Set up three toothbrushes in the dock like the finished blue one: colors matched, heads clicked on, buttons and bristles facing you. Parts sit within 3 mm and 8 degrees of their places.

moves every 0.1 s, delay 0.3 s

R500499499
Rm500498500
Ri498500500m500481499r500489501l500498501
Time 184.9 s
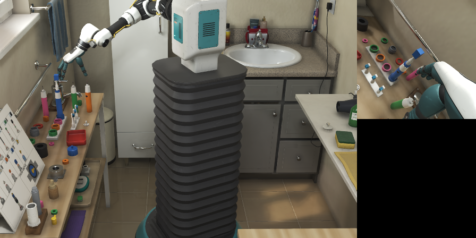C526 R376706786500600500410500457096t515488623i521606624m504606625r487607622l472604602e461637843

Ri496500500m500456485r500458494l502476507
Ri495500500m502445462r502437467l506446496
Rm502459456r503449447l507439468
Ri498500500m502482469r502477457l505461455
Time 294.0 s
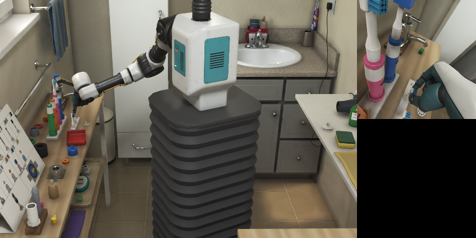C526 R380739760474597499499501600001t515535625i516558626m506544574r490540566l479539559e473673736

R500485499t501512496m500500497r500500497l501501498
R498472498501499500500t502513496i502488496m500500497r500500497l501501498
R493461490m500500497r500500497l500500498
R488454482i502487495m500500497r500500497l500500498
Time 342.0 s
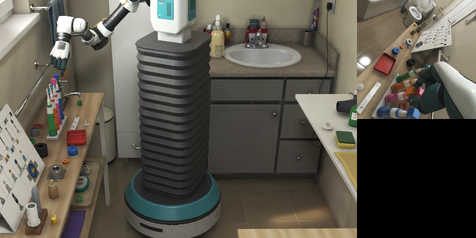C526 R369691758486599499503500400005t515533624i516560625m506545562r490543556l478542551e397680848

R491503486
R497500497
R501499501499501501500
hold
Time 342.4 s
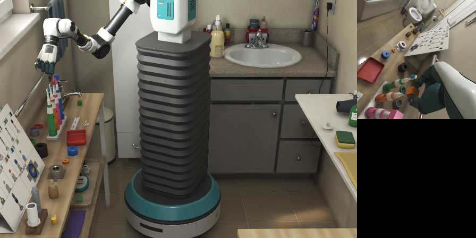C526 R361690740486599500503501400005t515533624i516560625m506545562r490543556l478542551e403681822

hold
R502500501500502499500
R503502503499504499500
R503502503499503499500
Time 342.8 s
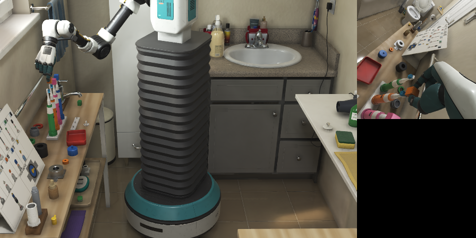C526 R360691740485599500502500400005t515533624i516560625m506545562r490543556l478542551e404681821

R502501502
R501502501
R501504500
R502506500
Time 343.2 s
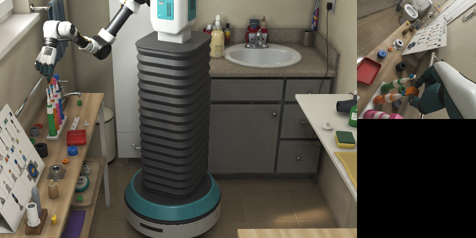C526 R360692740487599499498499400005t515533624i516560625m506545562r490543556l478542551e404682822

R502509500
R501510501
R501508501
R501504500
